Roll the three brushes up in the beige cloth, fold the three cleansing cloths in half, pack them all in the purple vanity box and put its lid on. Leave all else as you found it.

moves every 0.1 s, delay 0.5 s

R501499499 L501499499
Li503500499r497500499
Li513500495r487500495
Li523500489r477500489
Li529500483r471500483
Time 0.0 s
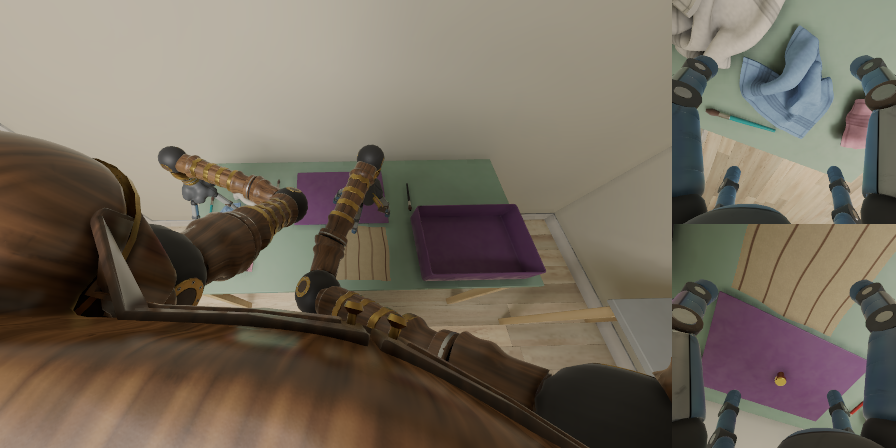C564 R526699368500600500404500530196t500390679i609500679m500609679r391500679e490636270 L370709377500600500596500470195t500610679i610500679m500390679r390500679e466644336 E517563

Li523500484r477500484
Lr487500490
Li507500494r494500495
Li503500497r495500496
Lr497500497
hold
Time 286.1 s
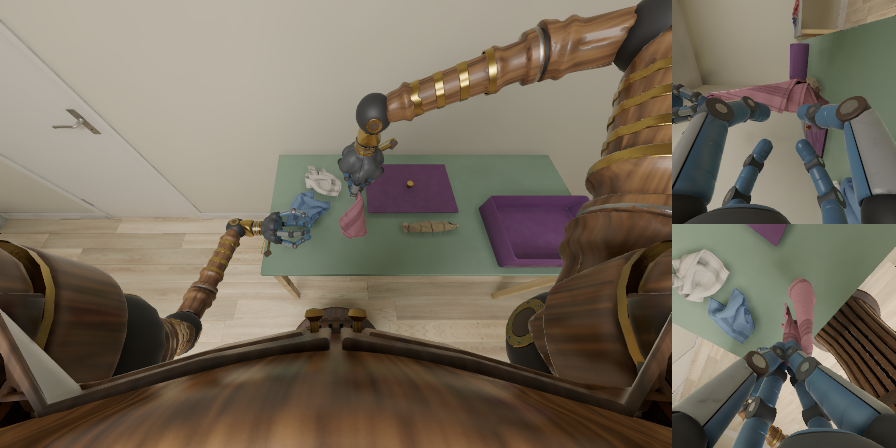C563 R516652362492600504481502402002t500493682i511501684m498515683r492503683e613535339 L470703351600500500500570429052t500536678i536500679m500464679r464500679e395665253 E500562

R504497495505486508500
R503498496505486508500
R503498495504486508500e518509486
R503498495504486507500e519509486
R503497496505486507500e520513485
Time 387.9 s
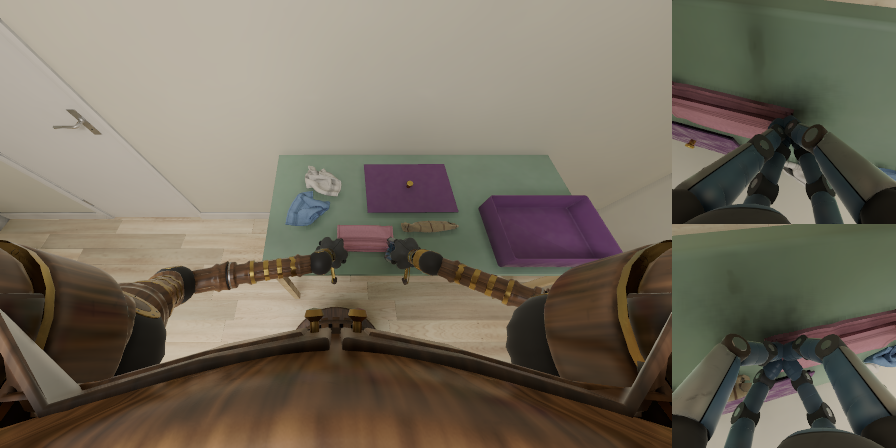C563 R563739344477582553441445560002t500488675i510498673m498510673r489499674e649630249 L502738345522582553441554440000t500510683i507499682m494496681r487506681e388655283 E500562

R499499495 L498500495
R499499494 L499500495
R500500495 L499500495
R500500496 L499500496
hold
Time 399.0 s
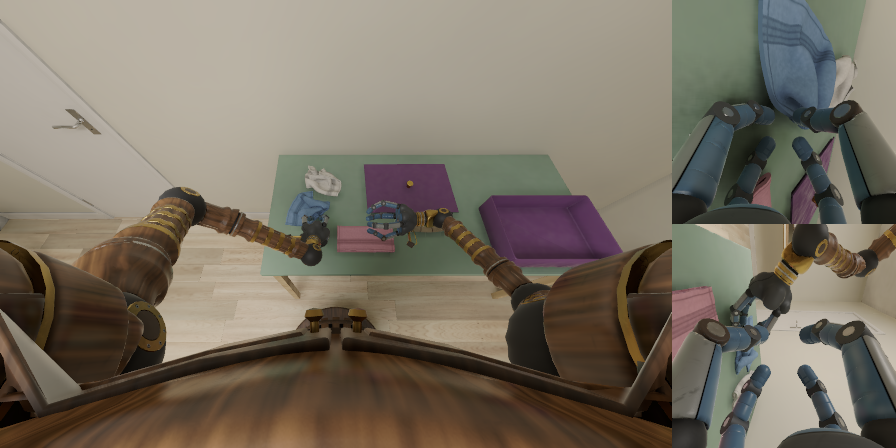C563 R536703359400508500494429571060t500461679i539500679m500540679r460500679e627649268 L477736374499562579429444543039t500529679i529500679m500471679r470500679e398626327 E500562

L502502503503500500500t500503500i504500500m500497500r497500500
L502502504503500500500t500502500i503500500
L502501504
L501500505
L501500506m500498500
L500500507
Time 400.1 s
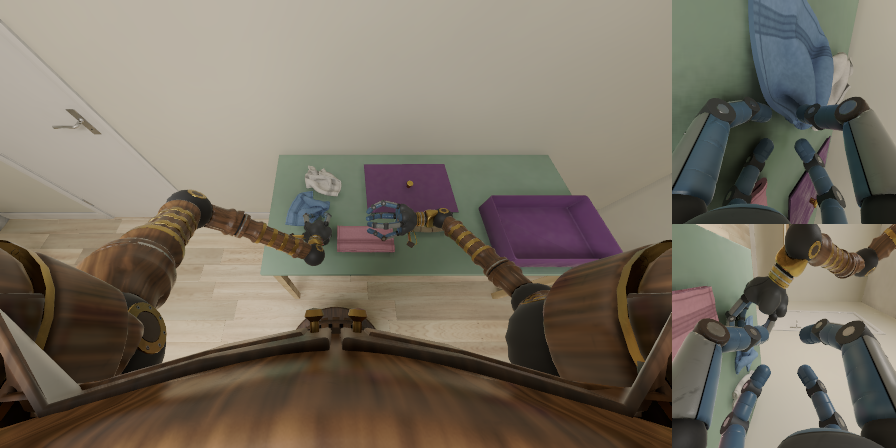C563 R536703359400509500494429571060t500461679i539500679m500540679r460500679e627649268 L479738378499558582429442540048t500535679i534501678m500467678r466500679e401629327 E500562

L494500502i501499500m501498501
L492501501
L490501500m502499501
L488501499i501500500m502500500
L487501499
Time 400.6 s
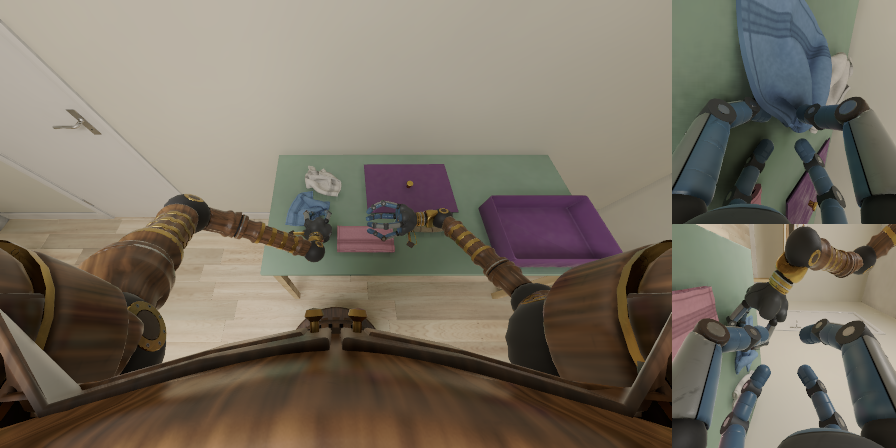C563 R536703359400509500494429571060t500461679i539500679m500540679r460500679e626649268 L479738382499558581429442541049t500535679i534500679m499466679r466500679e399631324 E500562

L486500499i502500501m503501500
L485500499e488500493
L486501499i502499501m503500500e486503489
L487501498i502499501e487504488
L487500498t500499500i499500500m501503499r502500499e489502490
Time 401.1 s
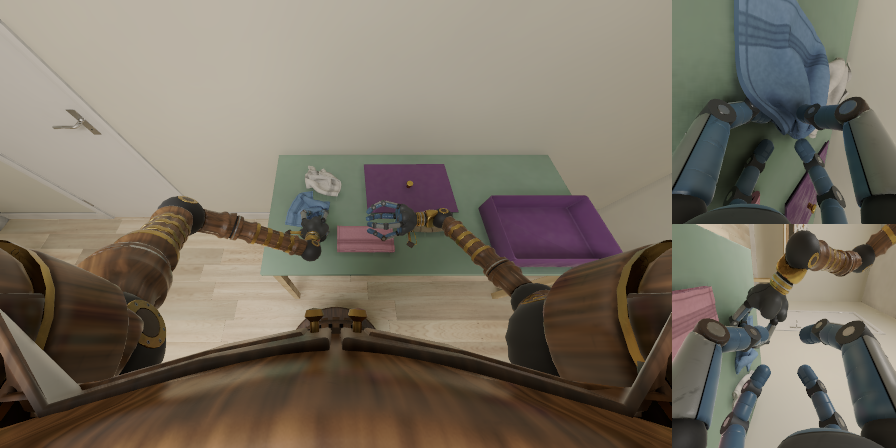C563 R536703359400508500494429571060t500461679i539500679m500540679r460500679e626649268 L475738382500558581429442541050t500535679i533500678m498465679r466500679e395630322 E500562

L487501498t500496498i494500497m501507497r507500497
R499499499 L488501499t500491497i488500495m500513495r513500495
L489500499t500487494i482500491m500518491r519500491
L490499499i486500493m500515493r515500493
L490500498t500492496i488500494m500512494r512500494e491501492
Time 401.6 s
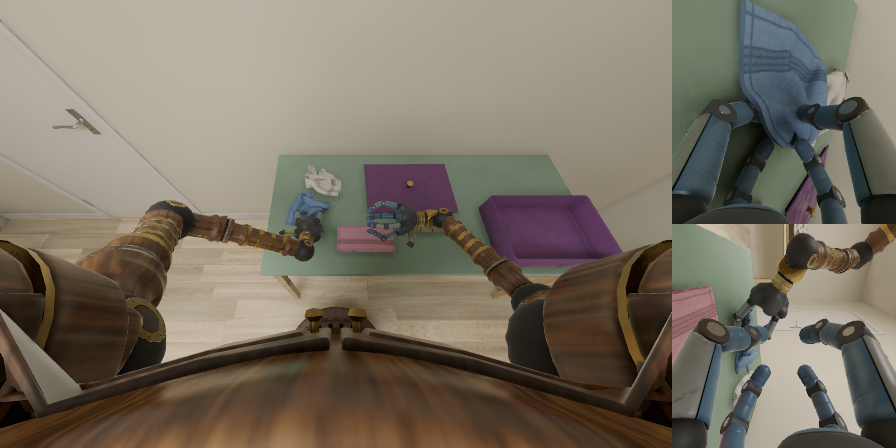C563 R536703359400509500494429571060t500461679i539500679m500540679r460500679e627649268 L468738382500558581429442541048t500535679i533500678m499467679r466500679e389630318 E500562

L490500498t500510506i514500508m500486508r486500508e490503490
L490500498t500507504i509500506m499492505r492499505
L489500498t500499500i500500501m499502500r501499500
L490500498t500490496i488500494m500513494r513500494e492501492
L491500499t500493497i490500495m500510495r510500495e492503490
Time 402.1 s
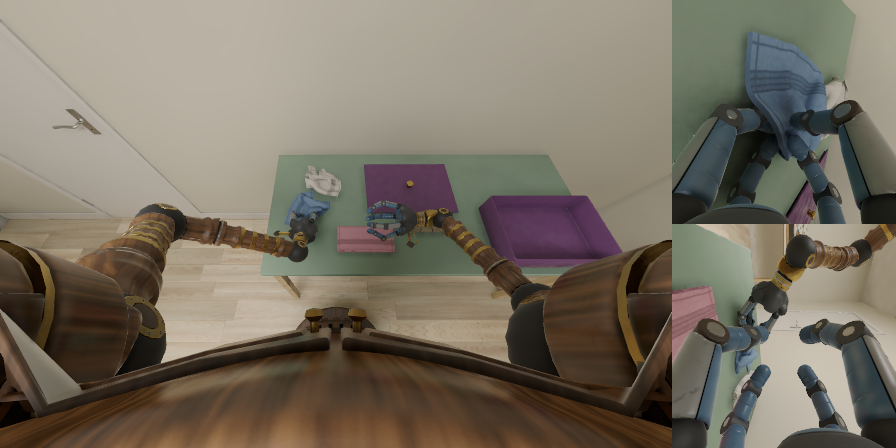C563 R536703359400509500494429571060t500461679i539500679m500540679r460500679e627649268 L463739382499558582429442540018t500522673i516500671m500484671r483500671e385629316 E500562

L491500499t500508505i511500506m500489506r489500506
L490500498t500505503i507500505m499495504r494499504
L490500499t500499500i499500501m499502500r502499500e492501491
L490500499t500490496i487500494m500513494r513500494e491502489
L489500499t500492497i489500495r511500495
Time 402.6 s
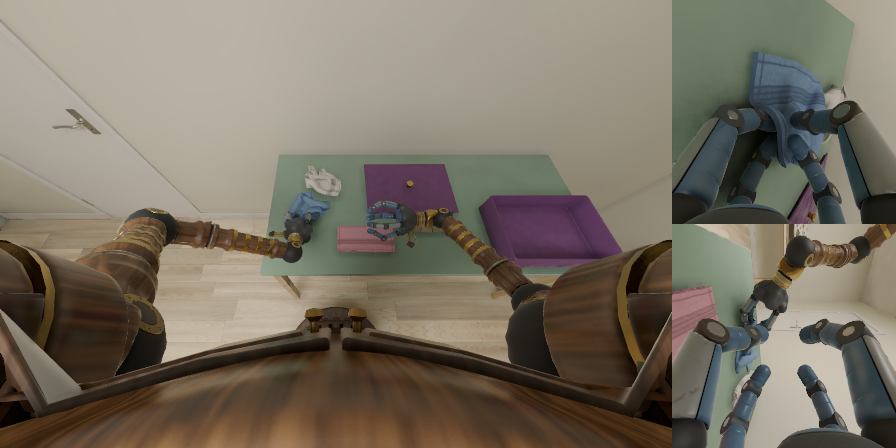C563 R536703359400509500494429571060t500461679i539500679m500540679r460500679e627649268 L457739381499558582429442540018t500522674i517500673m500484673r482500673e380630312 E500562

L489500499t500506504i508500505m500492505r492500505
L489500499t500503502i505500503m498497502r496499503e492500491
L490500499t500498500i498500500m499503499r502499500e492502489
L492499498t500501502i506500503m500493503r495500503
L493499499t500502501i504500502m500496502r496500502
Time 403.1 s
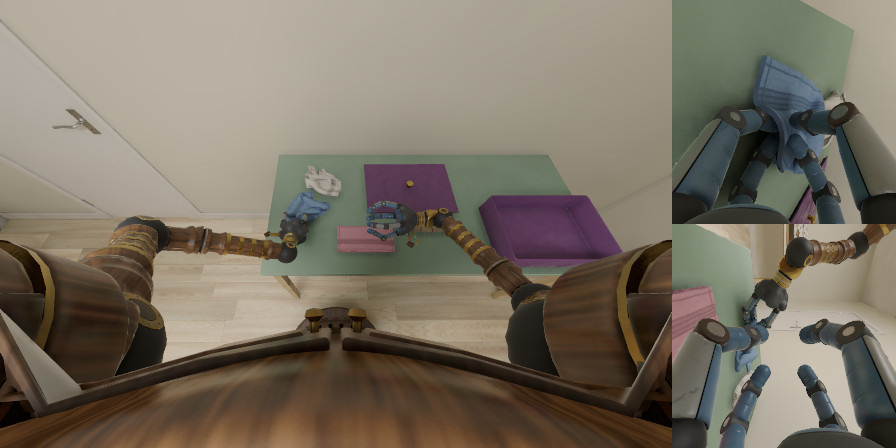C563 R536703359400509500494429571060t500461679i539500679m500540679r460500679e627649268 L452739381499558582429442540016t500521675i516500674m500485674r483500674e376630307 E500562

L495500499t500503502i508500504m500492504r494500503e497503493
Le497505491
Li503500501
Lm500497501
hold
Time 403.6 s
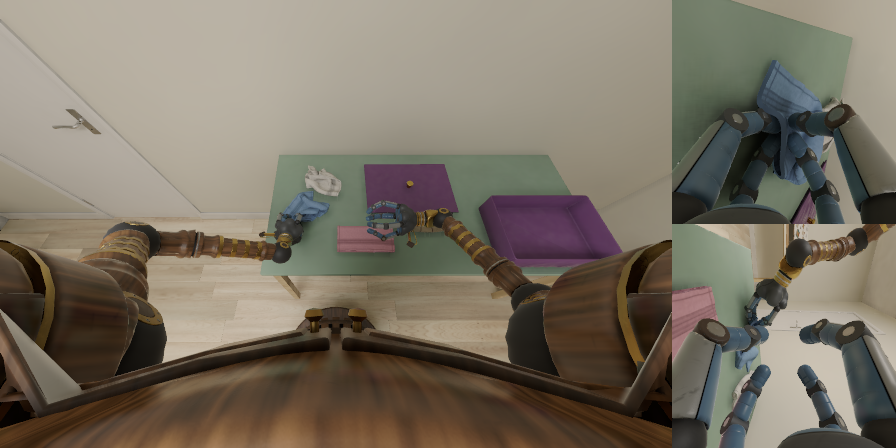C563 R536703359400509500494429571060t500461679i539500679m500540679r460500679e627649268 L447739381499558582429442540017t500521677i516500675m500484675r482500676e372630304 E500562

Li502499501
R497500500500500499500t500502499i497500499m500497499r502500499 Lm501497501
R494500501500500497500t500505498i492500497m500492497r507500497 Li503499501
R488501503500499495500t500504500i497500500m500496500r504500500e503494510
R481502506500500494500t500505499i492500498m500493498r507500498e502493514 Lm501497501
R474503508500500493500t500499501i501500501m500501501r498500502
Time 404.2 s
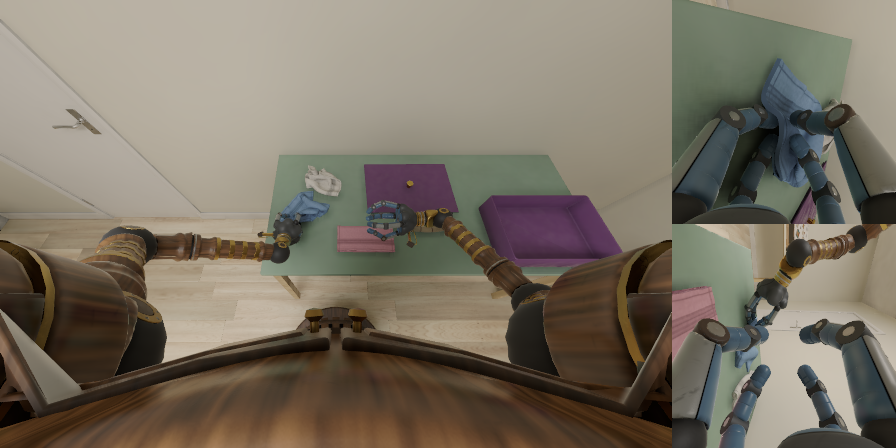C563 R536703359400509500494429571060t500461679i539500679m500540679r460500679e627649268 L446739381499558582429442540027t500524679i522500678m500478679r477500679e370631301 E500562

R469504510500500492500t500499500i500499500m500500501r499500500 Lm501497501
R465505512500500491500t500504498i494500498m500494498r506500498
R461506513500501491500t500501501i500500501m500500501r501500501e493495527 Li503499501
R459507513501501491500t500503501i498500501m500497501r502500501e491493530
R459508513501501491500i499500502m500499502r501500502e488493532
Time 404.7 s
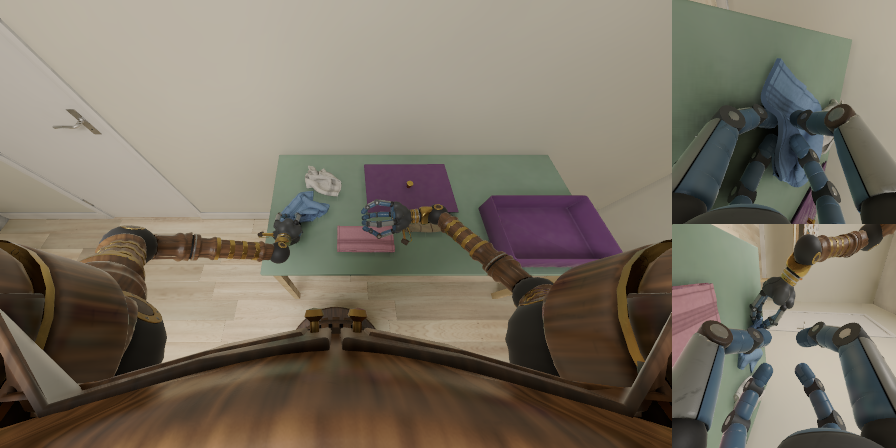C563 R529704361401516500488430571048t500466678i532500678m500533677r467500677e628647271 L446740381499558582429442540027t500524679i523500679m500477679r477500679e370631301 E500562

R460508514500501491500t500504500i496500500m500496500r504500500e486493534 Lm501497501
R461508513500501491500t500505500i496500500m500496500r504500500e484492535
R463508512501501491500t500505500i495500500m500495500r505500500e483491534 Li503500502
R467508511501501492500t500505500m500496500r504500500e483490532 Lm501496501
R470509509500501493500t500505500i496500500m500495500r505500500
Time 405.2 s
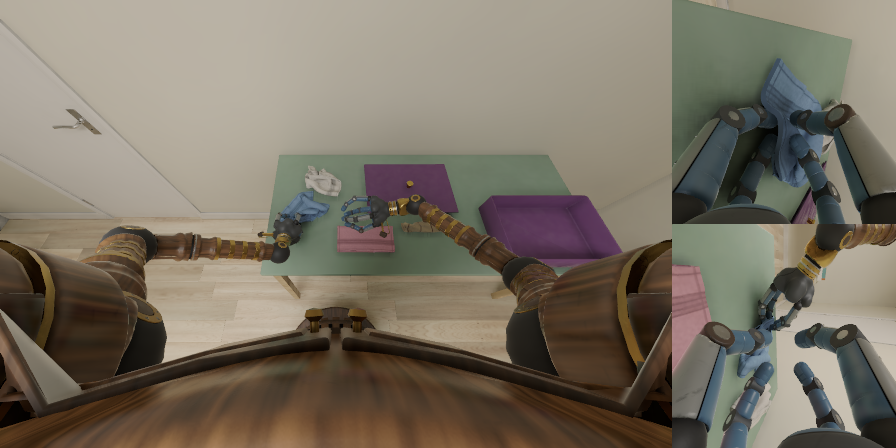C563 R509709368405531499477433570045t500467679i531500679m500532679r467500678e624645284 L446740381499558582429442540028t500524679i523500679m500477679r477500679e371631301 E500562

R473510508500501493500t500502499i496500498m500496498r503500498 Li503499501
R475512507501501494500t500507497i488500495m500488495r511500495
R475513507501501494500t500502500i497500500m500497500r503500500
R475515507501501494500t500502501i499500502m500498502r501500502e474494523
R475515507500500495500t500501502i502500503r499500503e472494522
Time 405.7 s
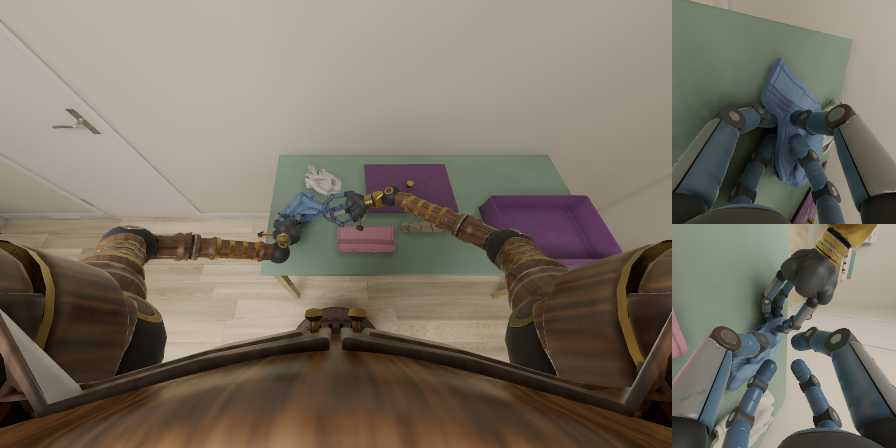C563 R489714375411545499467437570032t500474679i525500679m500526679r474500679e616640302 L446739381499558582429442540028t500524679i524500679m500477679r477500679e371631301 E500562

R478515506500500495500t500503501i498500501m500498501r503500501
R481515505501501495500t500502499i496500498m500496498r503500498
R485514504501501495500t500507496i488500494m500488494r511500494 Lm502497502
R489513502500501496500t500503500i498500500m500498500r503500500 Li503499500
R493511501t500505498i493500497m500493497r507500498
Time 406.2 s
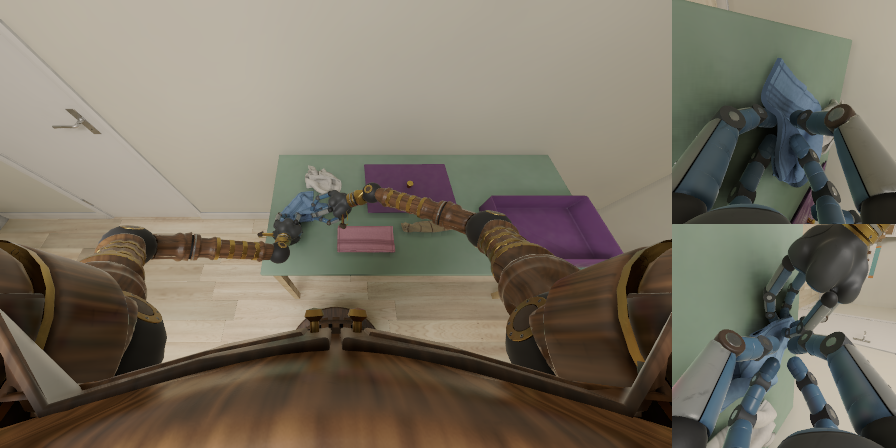C563 R475722380416555499461441570021t500479678i520500679m500520679r479500678e604637315 L446739381499558582429442540028t500524679i524500679m500476679r477500679e371631301 E500562

R496511499501500499500t500510494i486500491m500486491r514500492
R498510499t500498501i503500501m500503501r497500501
R498509499t500502499i496500498m500496498r504500498
R499509499t500508496i488501493m500487493r512501493 Lm502498500
R499508498t500512493i482500489m500482489r517500489 Li503499502
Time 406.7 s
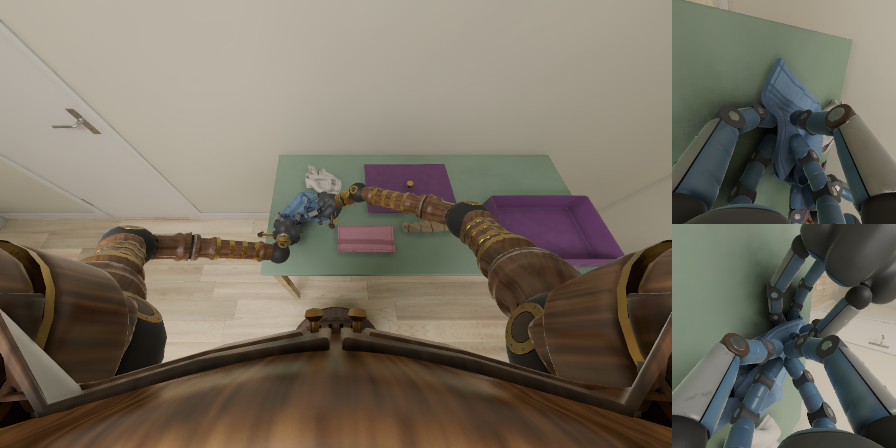C563 R467730383421561499456444571009t500485677i514500677m500513677r486500677e591636322 L446739381500558582429442541028t500524679i524500679m500476679r477500679e371631301 E500562

R499506499t500497502i504500502m500504502r496501502
R499504499t500500501i499501500m500498499r501501500
R500502499t500504498i493501496m500493496r507501497
Rt500507496i490500494m500490494r509500495
R501500499t500505497i492500496m500491496r507500496
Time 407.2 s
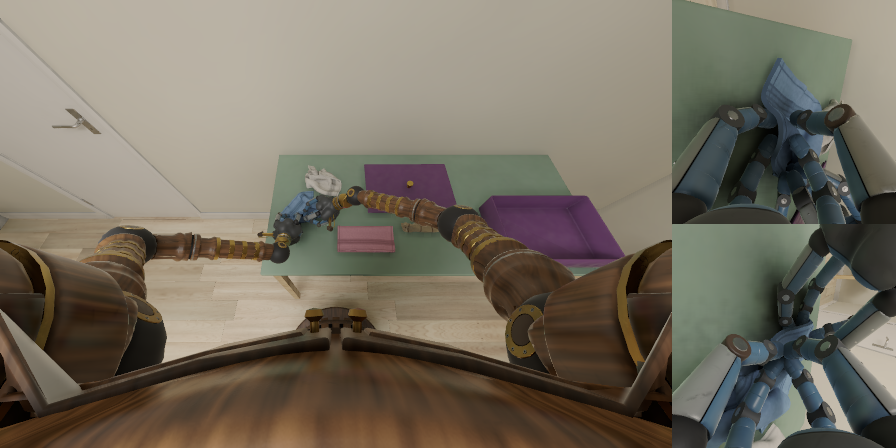C563 R465736383421561500456444570003t500488676i511500675m500510675r489499675e586640321 L446739381500558582429442541028t500524679i524500678m500476679r477500679e371631301 E500562

Rt500503498i494500497m500493496r505500497e497498503 Lm503498501
Rt500503499i495500498m500494497r504500498
Rt500502499i496500498m500495498r503500499
Rm500496498
Rt500501500i497501499m500497499r501500500 Li502499501
Ri499501500m500498499 L499500500501501500500
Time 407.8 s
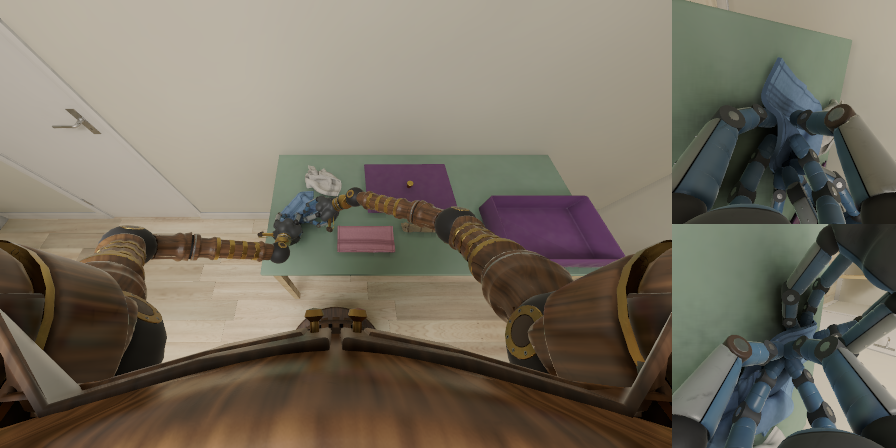C563 R465738383421562500456444570003t500488676i511500675m500511676r490500675e584641320 L446739381499558582429442540028t500524679i524500679m500476679r477500679e371631301 E500562

Rt500501500m500499499r499500500 L497500500501503500500
Rt500501500i500501500m500499500r499500501 L495501501500504500500e495496498
Rt500499500m499500500r498500501 L493501501500505500500t500501500r499500500e493497494
Ri501500500 L492500501500505500500i503499500m502498500e491497491
Ri501500501 L491500502501505500500e491498490
Rr498500501 L491500502501505500500e491498490
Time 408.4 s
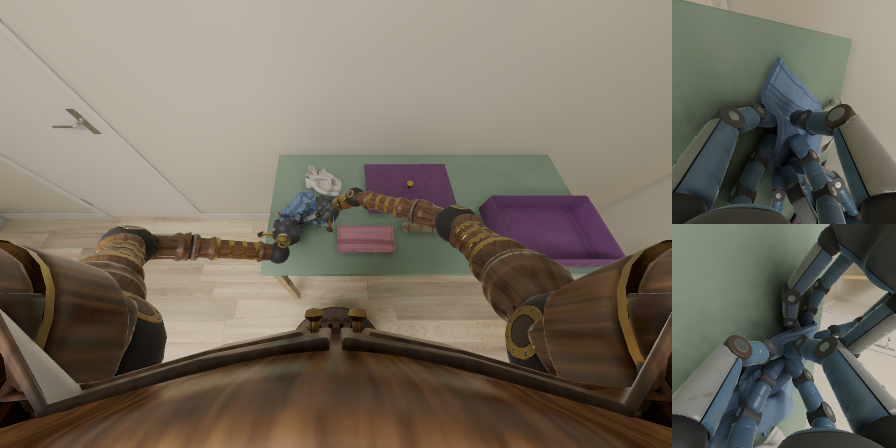C563 R465738383421562500456444570006t500487678i512500677m500512677r489500676e585640321 L446739381500558582429442541028t500524679i524500679m500476679r477500679e370630301 E500562

Rt500500501m500500501 L492500501500506500500i503500501e491498490
Rr497500501 L492499502500505500500e492498490
L492499502501504501500e493499491
L492499502501505501500i503500501e493500490
Rr498499502 L493499502500505500500m501499501e493500490
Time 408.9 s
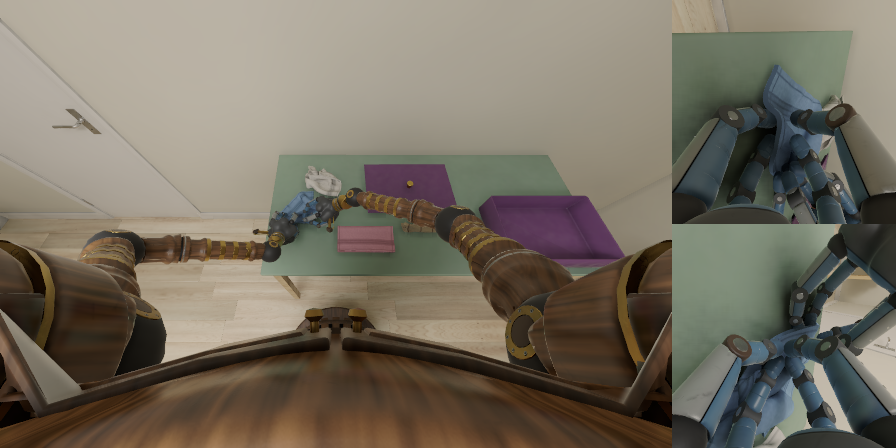C563 R465738383421562500456444570008t500486678i514500678m500513678r488500677e584640321 L442739382508558581433443547030t500525679i524499678m500475679r476500679e366629297 E500562

L492499502500504500500m501499501e494500490
L494499502500504500500i501500501e496501490
L495499502500503500500e497502490
L497499501501503500500i500501500m500501500e498503491
Li499501500e499503494
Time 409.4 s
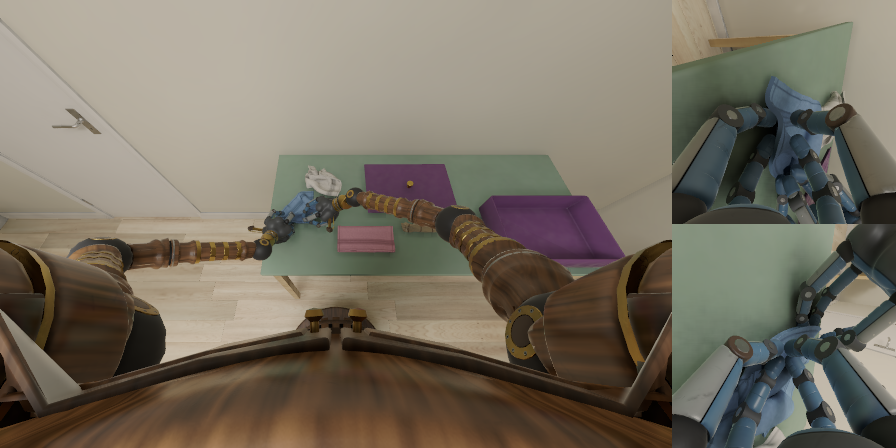C563 R465738383421562500456444570008t500486679i514500678m500514679r488501677e585640321 L439739383515558580438442553030t500525679i526500679m501475679r476500679e361627292 E500562

Lm499501499
Li498500499
hold
hold
hold
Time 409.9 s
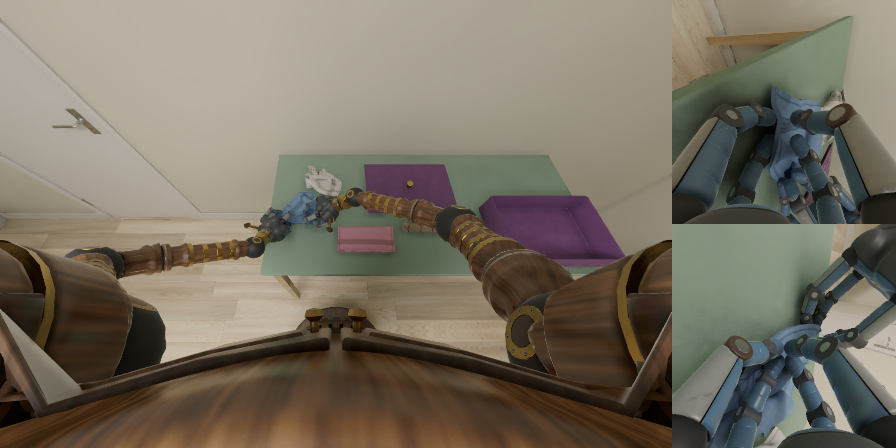C563 R465738383421562500456444570009t500486679i514500678m500514679r488500678e585640321 L436739384519558579441442556031t500525679i526500680m501474680r476500679e358628286 E500562

hold
L502498500
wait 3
L500499500500502500500
L499499501500504500500
L498499503500505500500t500499500i499500500m500501500
L497500505500506500500i500499500m499500500
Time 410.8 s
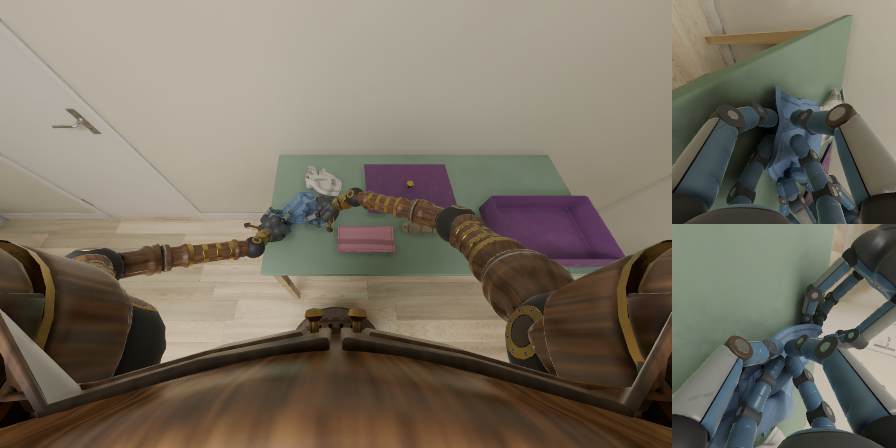C563 R465738383421562500456444570009t500486679i514500678m500514679r488500678e585640321 L436739384519557580441442556030t500525679i525500679m500475679r476500679e358628285 E500562

L496500506500506500500t500497498i495500498m500505498r505500498
L496500505500506500500t500499500i499500500m500502500r501500500
L496500505500507500500t500498499i497500499m500503499r503500499
L496499504500506500500t500500501i500500501m500500501r500500501
L495499503500505500500t500498499i497500499m500503499r503500499
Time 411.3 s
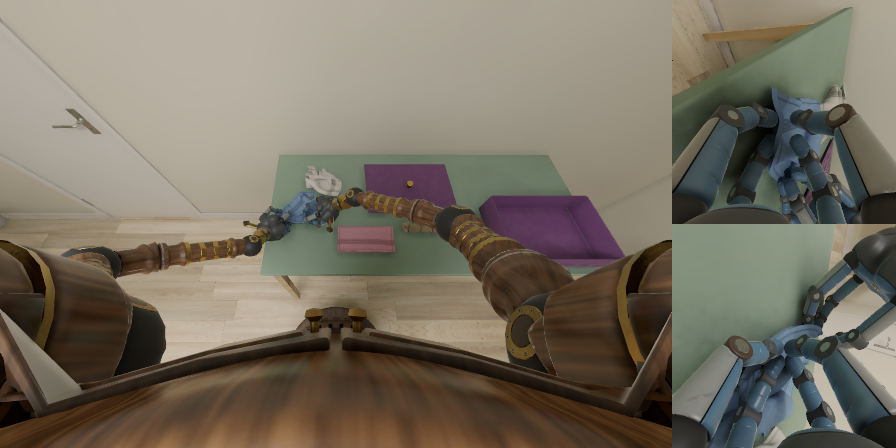C563 R465738383421562500456444570009t500486679i514500678m500514679r488500678e585640321 L435739386524557578444442560029t500524679i524500679m500475679r476500679e358627286 E500562

L494500503500505500500t500494497i491500496m500509496r509500496
L494500503500504500500t500499500i499500500m500501500r501500500
L494499503500504500500t500497499i495500498m500505498r505500498
L495499503500504500500t500503503i503500503m500497503r497499503
L495500502500503500500t500499499i498500499m500502499r502500499
